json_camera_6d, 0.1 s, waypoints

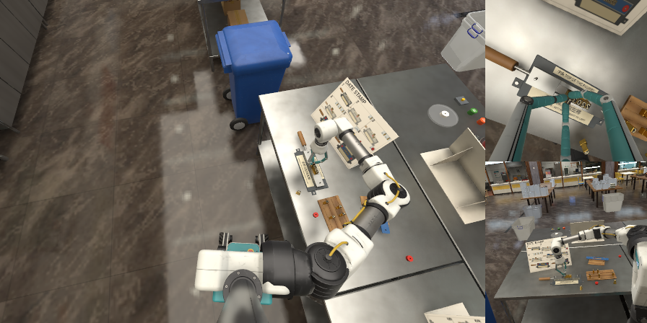R 395 2 1189, 12 48 87, 19 85 -49, 7, tips 0 -4 198, 11 5 199, -13 6 199. Base. Camera 1996, -1 -42 -91
{"arm": {"position": [0.395, 0.002, 1.189], "rotation": [0.974, -0.226, -0.005, 0.194, 0.848, -0.493], "gripper": 0.007, "thumb": [0.000, -0.004, 0.198], "index": [0.011, 0.005, 0.199], "middle": [-0.013, 0.006, 0.199]}, "base": [0.000, 0.000, 0.000]}

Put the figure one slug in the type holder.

{"arm": {"position": [0.400, 0.007, 1.196], "rotation": [0.979, -0.187, 0.080, 0.202, 0.849, -0.488], "gripper": 0.000, "thumb": [0.000, 0.000, 0.198], "index": [0.000, 0.001, 0.195], "middle": [-0.001, 0.002, 0.195]}, "base": [0.000, 0.000, 0.000]}
